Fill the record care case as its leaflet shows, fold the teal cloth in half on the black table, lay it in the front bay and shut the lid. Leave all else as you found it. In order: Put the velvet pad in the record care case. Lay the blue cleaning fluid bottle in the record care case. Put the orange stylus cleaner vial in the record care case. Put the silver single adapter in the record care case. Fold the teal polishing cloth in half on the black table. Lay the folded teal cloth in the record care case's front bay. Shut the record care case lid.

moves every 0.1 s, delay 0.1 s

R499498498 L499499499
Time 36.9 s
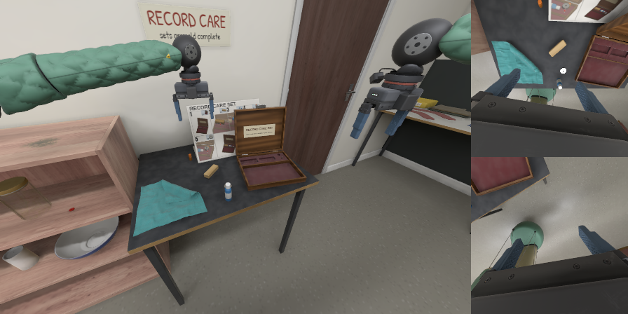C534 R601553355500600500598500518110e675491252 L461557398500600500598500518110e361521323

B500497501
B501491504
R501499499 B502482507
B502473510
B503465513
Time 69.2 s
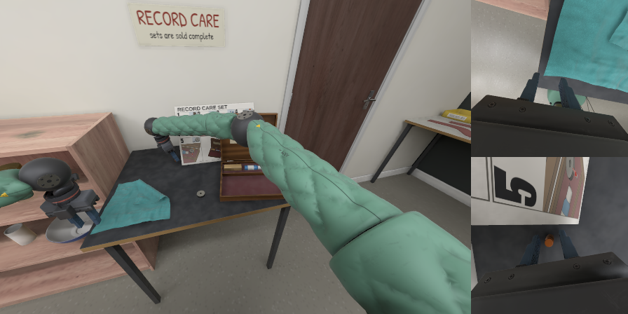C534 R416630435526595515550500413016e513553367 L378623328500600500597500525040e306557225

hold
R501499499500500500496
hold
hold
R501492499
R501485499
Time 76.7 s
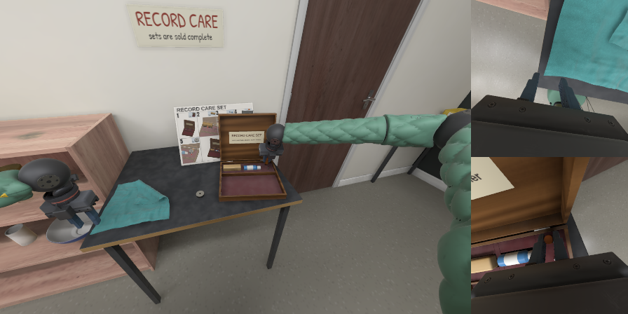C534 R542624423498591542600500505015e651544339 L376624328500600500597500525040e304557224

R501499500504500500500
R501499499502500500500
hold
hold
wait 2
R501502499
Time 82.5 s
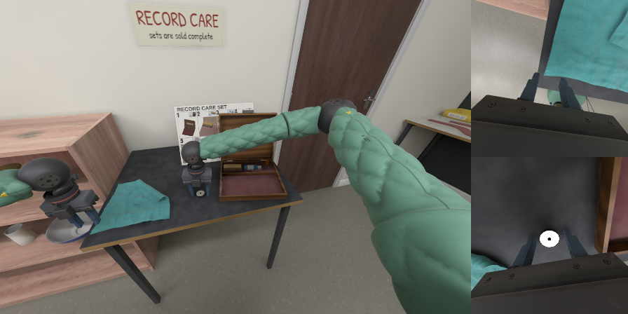C534 R462634371500600500600500506056e584545373 L377623328500600500597500525040e305557225

hold
R501498499500500500476
hold
R501499499
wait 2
R501499499500500500496
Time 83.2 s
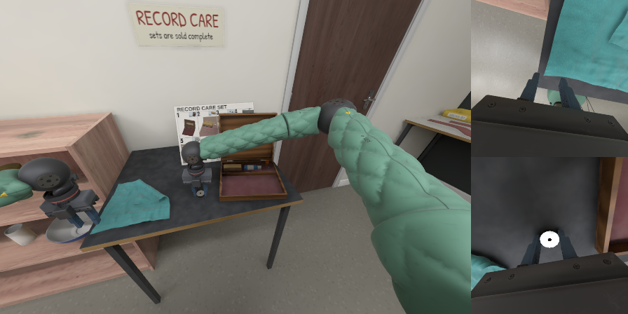C534 R462634371500600500600500506034e584545373 L377623328500600500597500525040e305557225

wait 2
R501493499
R502487500
R505477502
R511470504e509487497
R521469509e518487495
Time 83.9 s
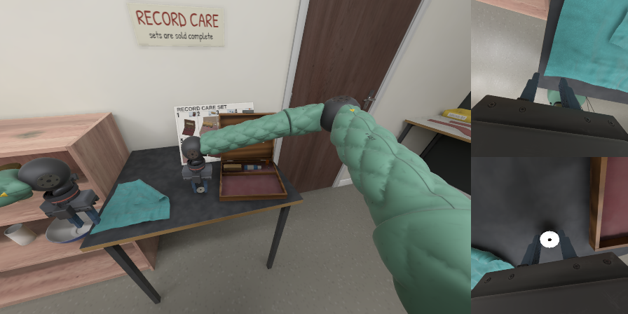C534 R464626372500600500600500506034e587541372 L377623328500600500597500525040e305557224

R531474514e529489492
R539481518e534494490
R543483521500501500500e535498489
R545484522e538498487
R545488520e536500486
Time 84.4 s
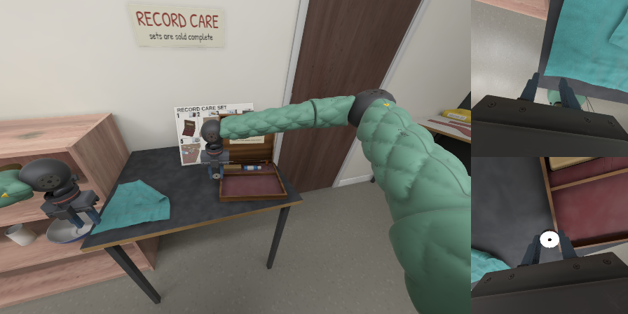C534 R482616381499600500600501506034e603537367 L377624328500600500597500525040e305557225

R545490520e533501486
R545491521e531503486
R547493522e533503484
R547496521e531506484
R547497521e528504484
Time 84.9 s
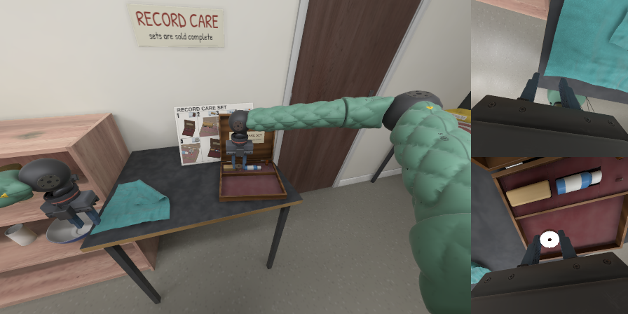C534 R506612393499600500600501506034e624536357 L376624328500600500597500525040e305557224

R547500521
R545501520
R546503520
R544506519500501500500e519508487
R540510517e515505489
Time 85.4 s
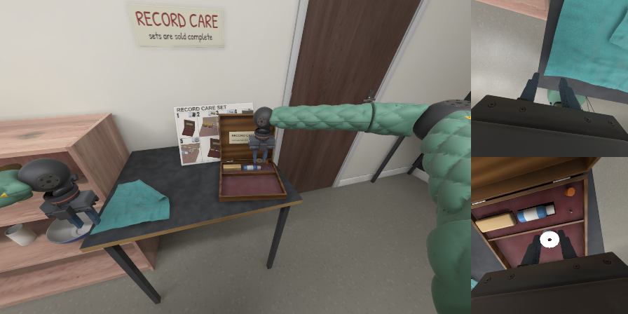C534 R531613405500600500600500505034e641540347 L376624328500600500597500525040e305557224

R530515512e509509494
R519521507e503511499
R510519503e499509502
R504512501e498508503
R501506499
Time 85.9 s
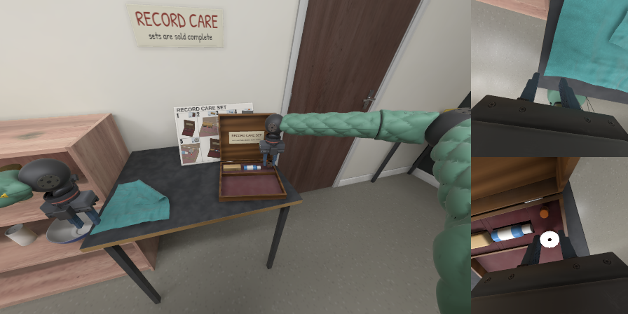C534 R543622410500600500600500505034e647544342 L376624328500600500597500525040e304557224

hold
R501499499
hold
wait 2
R501502500
R501506501
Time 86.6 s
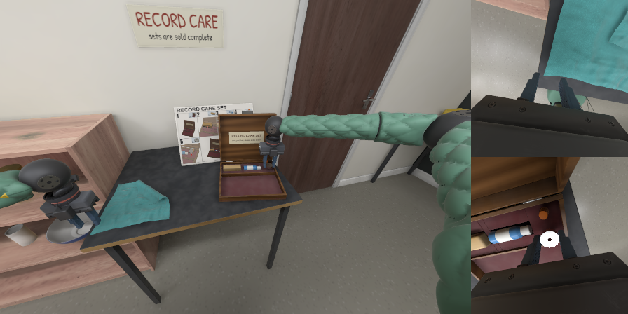C534 R543624410500600500600500505034e647545342 L376624328500600500597500525040e304557224

R501508501
R501508500
R501508499
R501506499
R500503499
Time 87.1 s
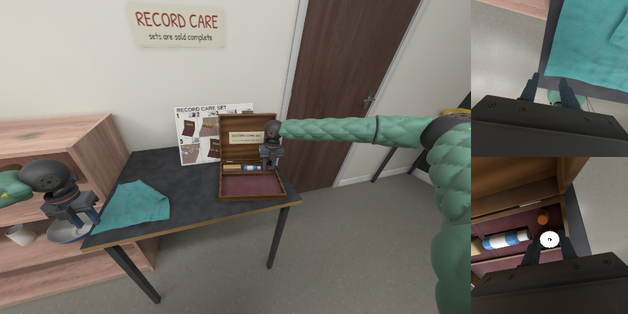C534 R543629410500600500600500505034e647547343 L376624328500600500597500525040e304557224

hold
R501499499
hold
R501499499500500500510
R501499499500500500503
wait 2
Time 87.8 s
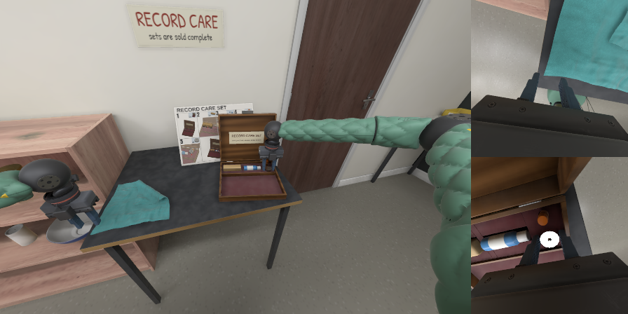C534 R543630410500600500600500505037e647548343 L376624328500600500597500525040e304557224

hold
hold
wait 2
R501493499
R500485499
R497477497e495490503
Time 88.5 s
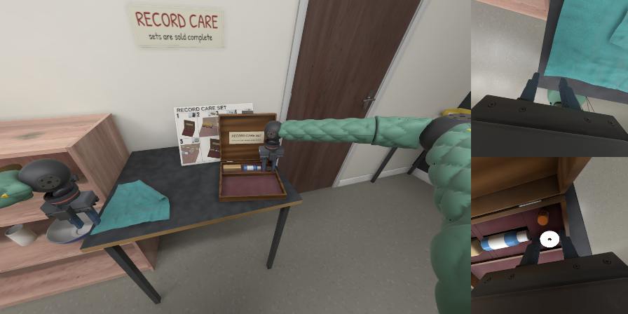C534 R543629410500600500600500505037e647547343 L376624328500600500597500525040e304557224

R492472494501499500503
R481477487
R470485480501498500500
R462492476502498500500e477494517
R457495472502498500500e474494519
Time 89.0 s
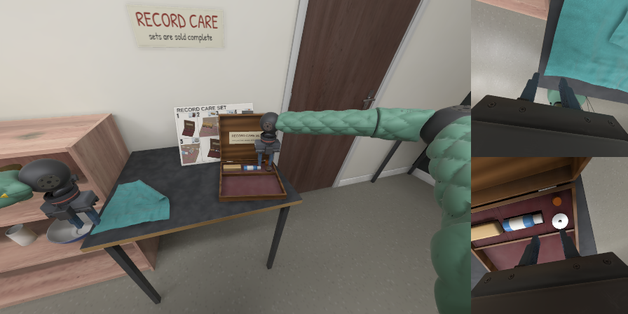C534 R534618405500600501600500507040e644542345 L376624328500600500597500525040e304557225

R455496470502498500500e472496520
R456497471503497501500e470498520
R455498470503497501500e466497521
R456499471502498501500e464497521
R455500471502498500500e461498522
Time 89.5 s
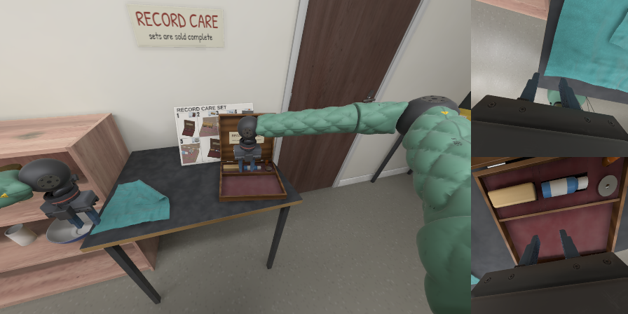C534 R507616388500600507599500511040e626538356 L376624328500600500597500525040e305557225

R455501470502497500500e458499522
R455501470502497501500e458499520
R456501471502498501500e456501519
R455502471502498501500e454501518
R456503471502497501500e452503517
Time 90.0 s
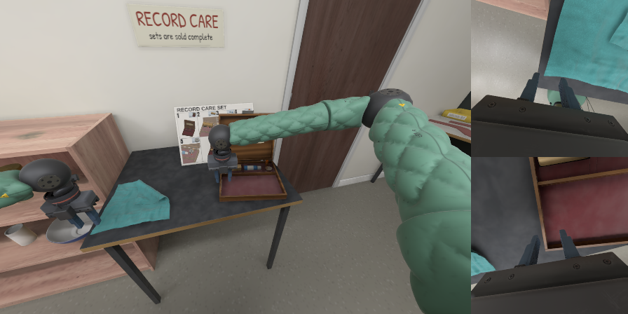C534 R482618372499599510599499516040e604536366 L376624328500600500597500525040e305557225

R456504470503497501500e448502515
R455504471503498501500e448503514
R456506470502498501500e447507512
R456505471502497501500e445504509
R456505471502497501500
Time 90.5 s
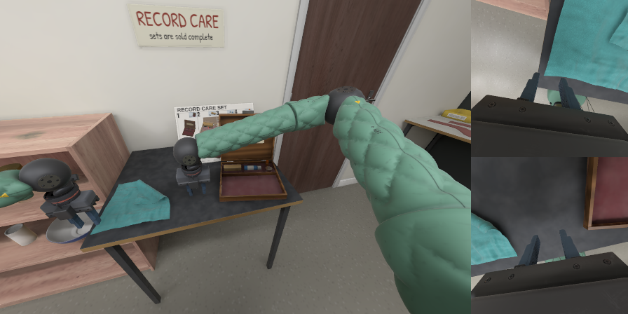C534 R460620359498599515598499520040e582536372 L377624328500600500597500525040e305557225

R457504472502498501500
R460504474502498501500
R465504476502498501500e453504500
R475503482502498501500
R486500490
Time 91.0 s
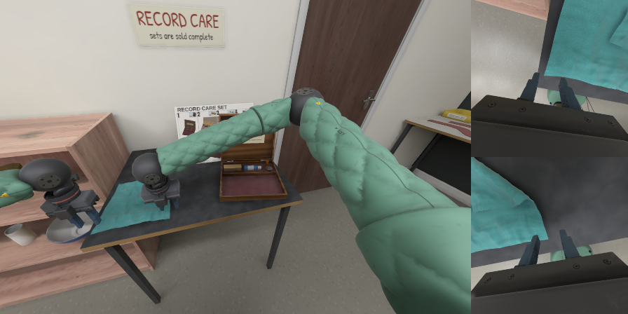C534 R437624344496598518597499524040e554537374 L377624328500600500597500525040e306557225

R495499495
hold
hold
hold
hold
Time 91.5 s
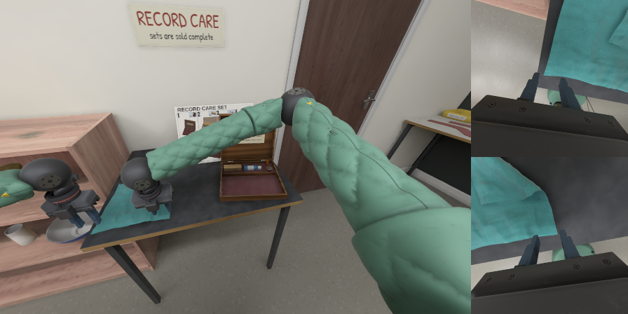C534 R433624341495598519597500525040e550537374 L377624328500600500597500525040e306557225

R500503500 L501504500
R501509502 L503510500
R501516503 L504517501
R501520503500500501500 L503521502
R501517502 L502518501
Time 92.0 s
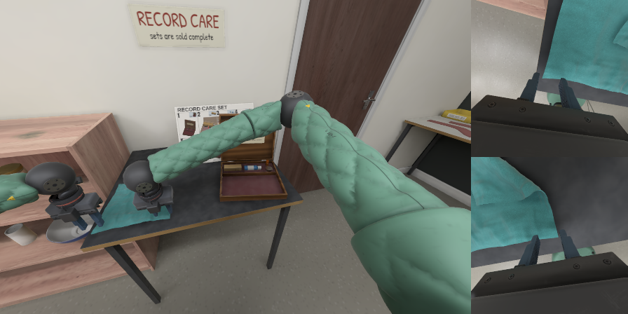C534 R433630343495598519597500525040e550542375 L378630329500600500597500525040e306558227

R501512500500500500493 L502511500500500500494
L502504499
R500501498500500500490 L503500499501500500487
R499501499 L504500500
R498501499500500500490 L504500500500500501490
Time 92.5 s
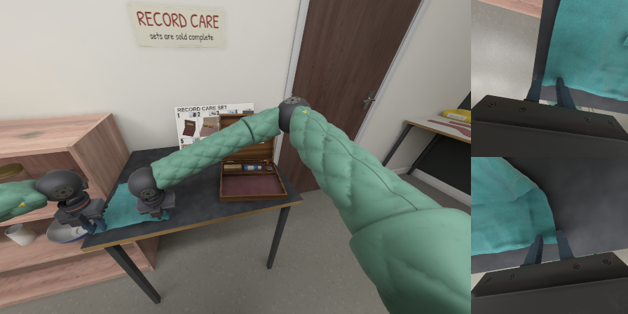C534 R432634343495598519597501525026e549545375 L379634329500600500597499525026e306559228

R498501498500500500490 L504500501499500501490
R499501498501500499494 L503500500500500500495
R498501498 L504500500
R498501498500500500495e495501500 L504500500500500500494
R498501498500500500495 L505500500500501501495
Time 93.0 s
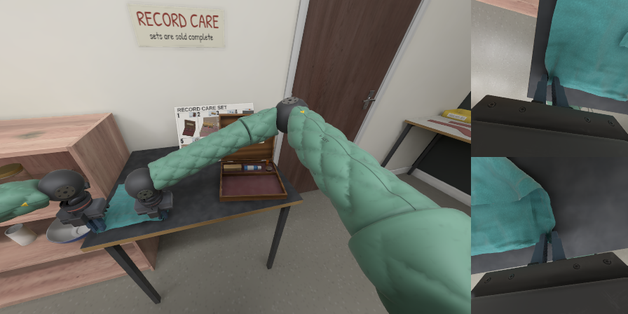C534 R431634343495598520597500525010e547545375 L380634330500600500597500525011e306559230

R498501499500500500500 L504500500
L503500500500500500500
hold
hold
R500494499 L502494499
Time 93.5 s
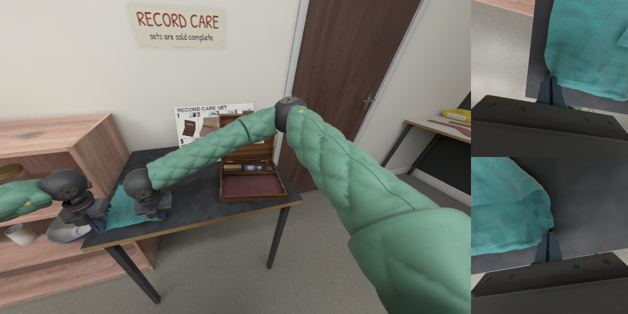C534 R430634343495598519597500525002e546544375 L381634330500600500597500525003e306559231

R501486499 L501487499
R504475500 L503474500501500501500
R507464501e508481498 L506463500502500501500
R511456502501500500500 L511456501503500501500e501489504
R515451502 L514452502504500501500
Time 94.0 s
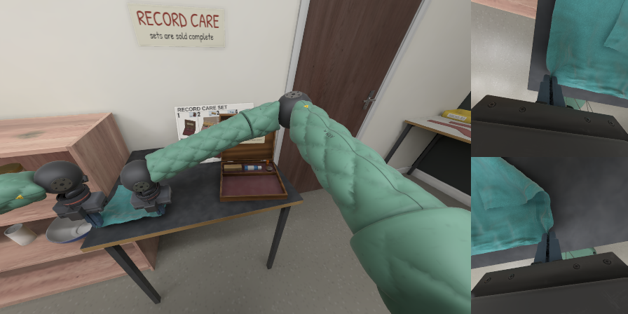C534 R432624343495598519597500525002e549538374 L382625330499600501597501525003e306557230

R518451504501500500500 L517451504505500501500
R519452505 L518451505505500501500
R520452506501500501500e525477495 L519451505505500501500
R521453506e525475493 L521452505506500502500
R523454505501499500500 L522453505507500502500
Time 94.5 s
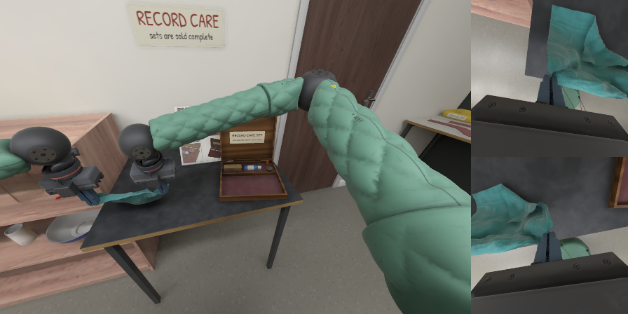C534 R440598345494598521597500525002e562523371 L390599332497599510597500525003e306550235

R524455505502499500500 L522454505507500501500
R522458506 L520457505506499501500e505482519
R518465504501500500500 L518464504505499501500
R513475503 L513474503503500501500
R508485501 L507485501502500501500
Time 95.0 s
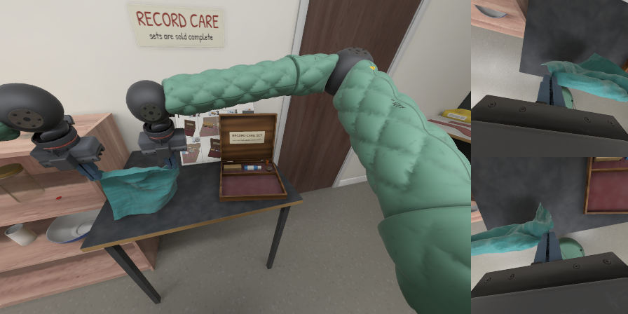C534 R452575349493597524597501526002e578511366 L401575335494597523597500525003e309540245

R504493501 L503492500
hold
hold
hold
hold
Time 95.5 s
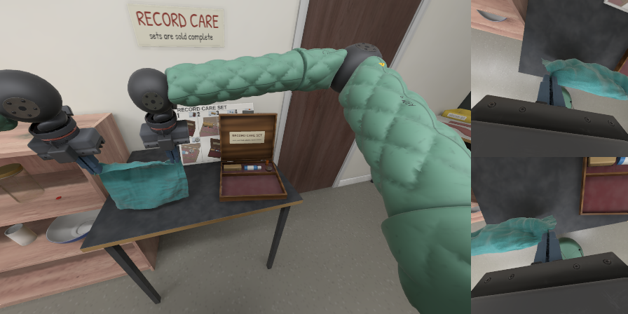C534 R453572349493597523597500526002e579510366 L402572336494597524597500526003e309540246

hold
R502498498
hold
R502499499
hold
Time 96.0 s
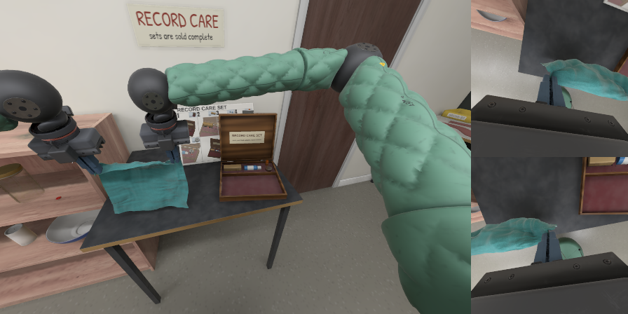C534 R453572349493597524597500526002e579510366 L402572336494597524597500526003e309540246

hold
hold
hold
hold
hold
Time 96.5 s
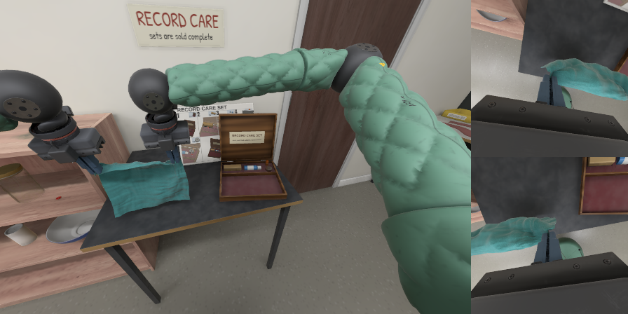C534 R453572349493597524597500526002e579510366 L402572336494597524597500526003e309540246

hold
hold
hold
R501504500 L500504501
R500510503 L500511504
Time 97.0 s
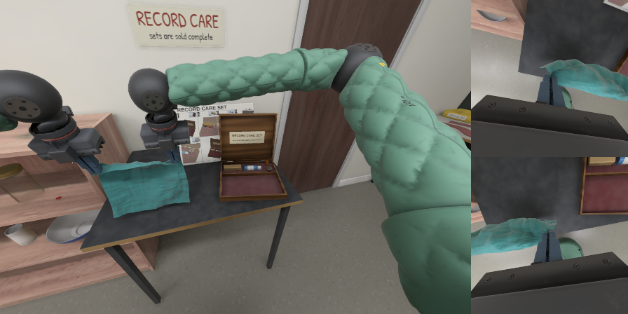C534 R453573349493597524597500526002e579511366 L402572336494597524597500526003e309540246

R498519510e495512505 L498519511
R496527519 L496526518
R494530526501500500500 L493530526
R493531531 L492531531e503508516
R493530532 L493529532
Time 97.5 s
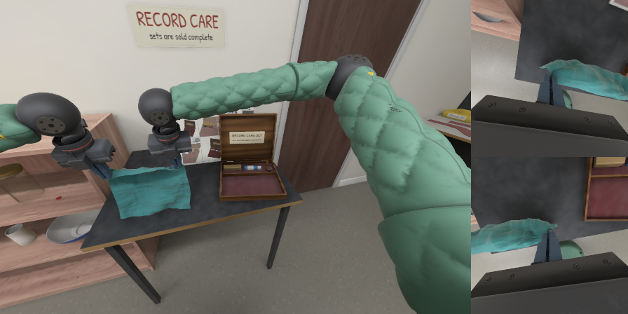C534 R451584357494597524597500526002e577517368 L400584344494597523597500526003e309544250

R494530532 L493529531
R493529532e491523507 L492530531
R492529532e489521506 L492529532
R492528534e489523506 L491528534
R492525537e488524506 L491525537
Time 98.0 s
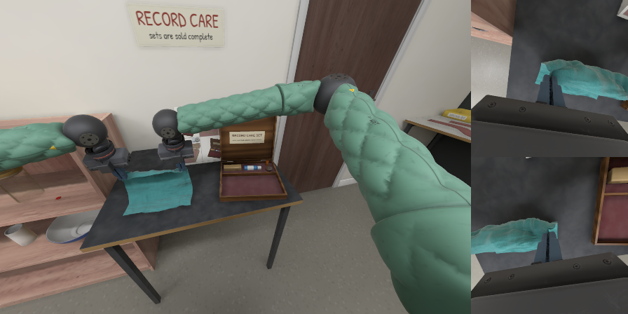C534 R446602375494597524597500526002e574528371 L395602362494597523597500526003e311548258

R491518539e487519505 L491518539
R490513542e484516504 L490512541
R491507539e486513503 L490507538
R492504532 L492503532
R496503520 L496503520
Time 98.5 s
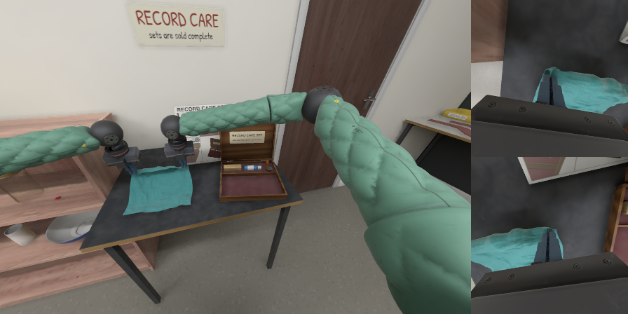C534 R440613398494597524597500526002e568537373 L389613384494597523597500525003e317551272

R500504506 L499505506
R504506490 L504506489
R507508476 L507508475
R510511466e503507501 L509511466
R511512463e503504500 L510512463
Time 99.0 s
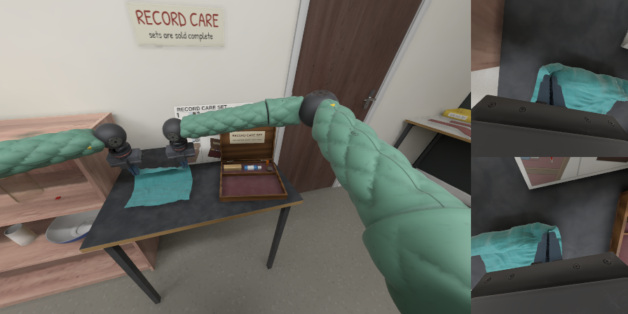C534 R441617394494597524597500526002e570539373 L390617381494597524597500526003e315553268

R511512463 L511512463e494505485
R510512466 L509511466
R508508475 L507507475
R505505485 L505505485
R503501493 L503502492
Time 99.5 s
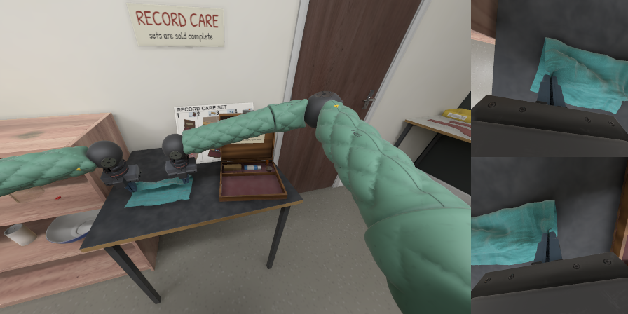C534 R445623379493597525597500526002e572540374 L394623366494597524597500526003e312555261

hold
hold
hold
hold
R501501495500501500500 L500500497
R500504490500502500500 L499502493500501500500
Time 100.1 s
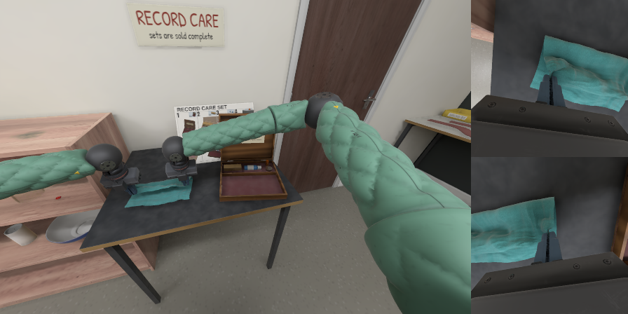C534 R446624376494597524597500525002e572541374 L395624363494597524597500525003e312555260

R499507482500503500500 L497506488500503501500
R498510476500504500500 L496509484500504501500
R500512476500503500500 L498511483500504500500
R501512479499502500500e492510502 L500511483
R503509485e493506501 L502509487
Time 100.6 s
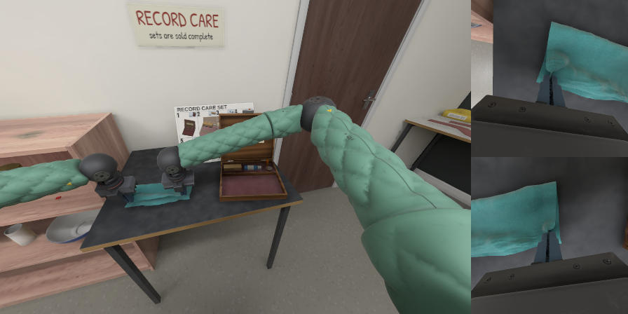C534 R445630367495597524598500520002e569544375 L393629357495597524598500520003e310557254

R504507490500501500515 L502507490500500500515
R505503495 L499503494
R506499499500500500526 L495499497500500501526
R507498501 L494498498
R507499501500500500511 L495498498500500500514
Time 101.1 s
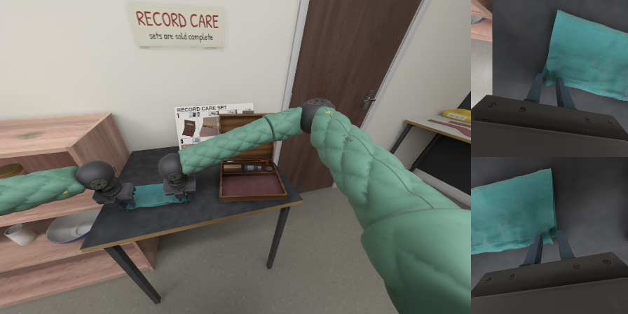C534 R447633364495597524598500519028e569545375 L392633353494597524598501520029e309559250

R507499500 L495498498
R507497500 L495498498
R505493500 L497493499
R502487501 L500487500
R499483507 L501482506
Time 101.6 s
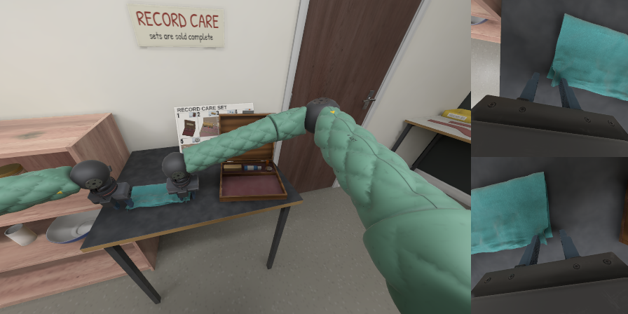C534 R450630364495597524598500519039e572544374 L389630353495597524598500520040e308558247

R496482515 L500481515
R492486527e494496500 L498486529e506494524
R489492536e491500501 L497492539e510495531
R489495539e489504501 L498494541e509498535
R490495536e489504501 L498495537e509499532
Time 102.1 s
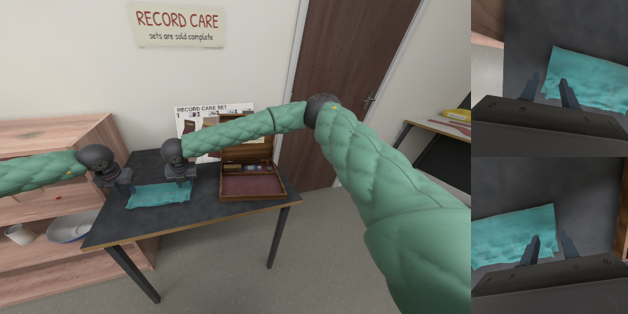C534 R445625380495597524598500519039e570541374 L388624369495597524598500520040e311555259

R493496524 L499496525
R495496513 L500496514
R498497505 L501496506
hold
hold
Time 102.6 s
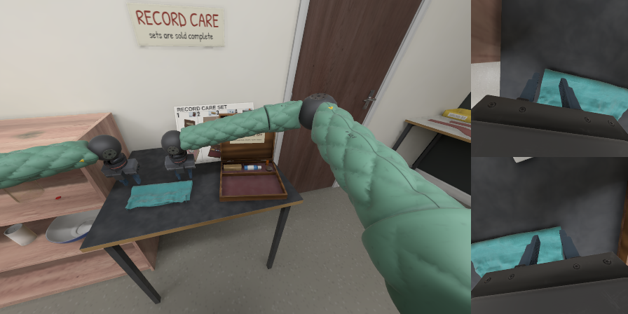C534 R442624387495597524598500519039e568541374 L387623377495597524598500520040e313554264

hold
hold
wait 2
R500497499 L500499499
hold
hold
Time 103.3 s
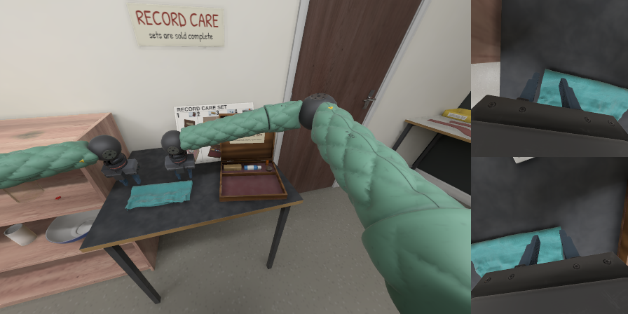C534 R442623388495597524598500519039e568541374 L387623377495597524598500520040e313554264

L501498499
hold
R502500500 L501499499
R503504499 L501503498
R505509497 L502509498500501500500
R507516496 L502516498501502500500
R508521496500501500500 L502520498501502500500
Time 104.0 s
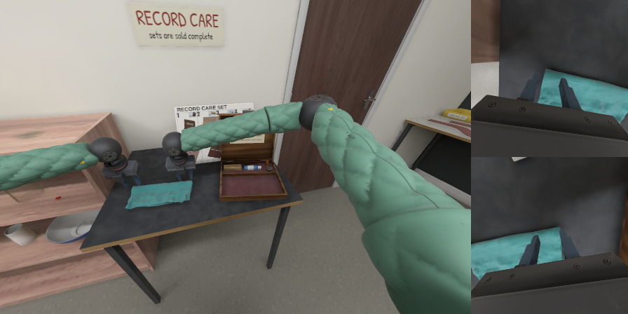C534 R443626387495597524598500519039e569543374 L387626377495597524598500519040e313555264

R506518497 L502516498
R503511498501500500494e495508501 L502511498500500500493
R501505499e494504501 L503504499
R499502498500500500487 L503500500500500500486
R498502499 L504500500
